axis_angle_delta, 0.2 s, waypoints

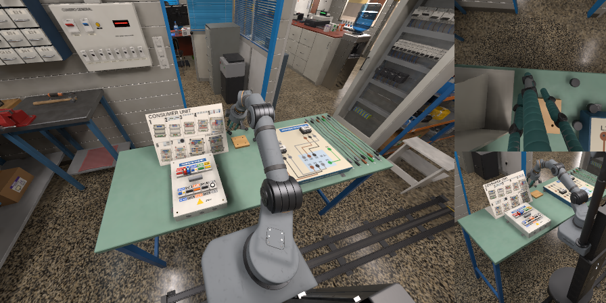R 798 -130 72, 40 11 -91, 67 -71 21, 50. Base. Camera 16 145 737, 65 -21 -73, -30 -95 0

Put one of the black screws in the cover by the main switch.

position: 0.0 0.1 0.0
base: 0.0 0.0 0.0
